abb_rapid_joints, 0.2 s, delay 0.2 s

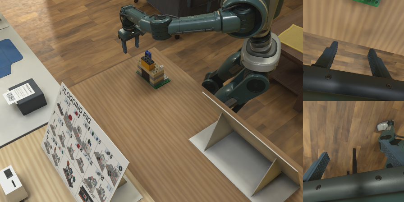R joints 55 84 -82 125 71 -71 -37, 309 -357 83, 0 -1 -100, -99 16 0, 110. L joints 81 19 -101 64 89 -74 12, 558 121 84, -1 0 -100, 56 83 0, 64. Torso joints 390. Base. Camera 51 1377 1144, 21 -65 -73, -95 -30 0
T_ROB_R: MoveAbsJ [55.0,84.3,-82.0,124.9,70.9,-70.6,-36.8], vmax, fine, tool0;
T_ROB_R: g_MoveTo 110.0;
T_ROB_L: MoveAbsJ [81.3,19.4,-101.1,64.3,89.0,-74.3,11.7], vmax, fine, tool0;
T_ROB_L: g_MoveTo 63.9;
Set_torso [389.9];
Set_base [0.0,0.0,0.0];

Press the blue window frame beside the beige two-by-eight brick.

T_ROB_L: MoveAbsJ [81.1,19.4,-101.3,64.6,88.2,-73.6,12.3], vmax, fine, tool0;
T_ROB_L: g_MoveTo 110.0;
Set_base [0.1,-0.1,0.0];
